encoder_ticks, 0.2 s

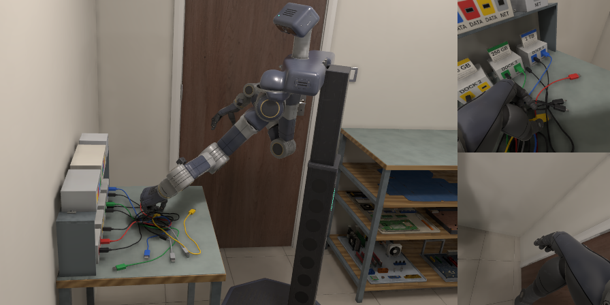R joints 27 5 -3 128 14 -98 -17, 390 -279 134, 0 0 -100, 100 0 0, 96, tips 15 -12 123, 21 106 124, 4 106 125, -13 107 122, -28 104 102. L joints 11 40 76 84 5 -107 -62, 405 433 47, 5 -45 -89, -99 -11 0, 10, tips 15 -29 124, 15 -64 125, 7 -43 74, -10 -40 66, -21 -39 59. Torso joints 661. Base. Camera -224 1760 834, 26 -90 -36, -95 -30 8
2354,2106,2009,3506,2212,931,1857,96,15,-12,123,21,106,124,4,106,125,-13,107,122,-28,104,102,2171,2505,2911,3001,2101,830,1344,10,15,-29,124,15,-64,125,7,-43,74,-10,-40,66,-21,-39,59,661,0,0,2048

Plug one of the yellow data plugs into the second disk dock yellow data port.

2354,2106,2009,3506,2212,931,1857,96,15,-12,123,21,106,124,4,106,125,-13,107,122,-28,104,102,2199,2497,2890,2945,2104,829,1305,12,15,-27,124,15,-66,126,6,-43,74,-10,-40,66,-20,-39,60,661,0,0,2048
